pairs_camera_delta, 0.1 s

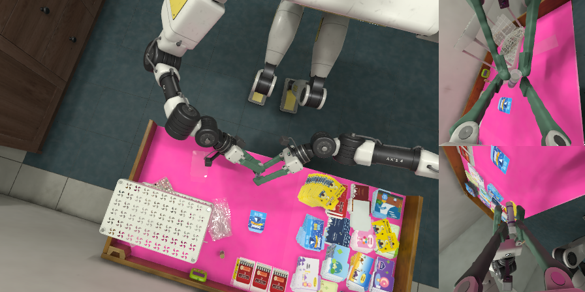R 136 73 887, 70 47 53, -25 -54 80, 17. L 143 111 914, -79 47 39, 10 -53 84, 40. Camera 1080, 0 -19 -98

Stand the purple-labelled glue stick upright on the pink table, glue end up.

R: position x=+0 y=+0 z=+0 grip=-16 | L: position x=+0 y=+0 z=+0 rotation rx=+0.0 ry=+0.1 rz=+0.0 grip=-38
